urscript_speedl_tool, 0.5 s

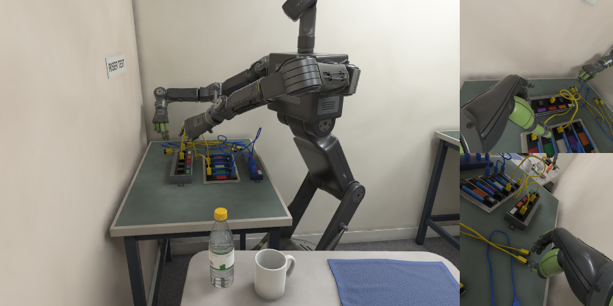R -326 468 1499, 6 100 -4, 8 -5 -100, 19, tips 15 30 123, 23 63 124, 6 65 124, -10 41 66, -22 39 59. L -134 342 1135, -7 67 74, 99 -6 15, 71, tips 15 12 123, 15 -106 124, 6 -43 75, -10 -41 66, -22 -39 60. Base. Camera 553, 0 35 94, 100 1 0

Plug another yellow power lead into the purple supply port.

speedl(in_tool([-0.005, -0.009, 0.036, 0.00, 0.00, 0.00]), a=5) # right
rq_move(192) # right
set_thumb([-0.003, -0.024, 0.007]) # right
set_index([0.003, 0.016, 0.004]) # right
set_middle([0.000, 0.011, 0.004]) # right
set_ring([0.000, 0.000, 0.004]) # right
set_little([0.000, 0.000, 0.004]) # right
speedl(in_tool([-0.001, 0.000, 0.000, 0.00, 0.00, 0.00]), a=5) # left
rq_move(65) # left
set_thumb([0.000, 0.000, 0.000]) # left
set_index([0.000, 0.000, 0.000]) # left
set_middle([0.000, 0.000, 0.000]) # left
set_ring([0.000, 0.000, 0.000]) # left
set_little([0.000, 0.000, 0.000]) # left
set_base([0.000, 0.000, 0.000])
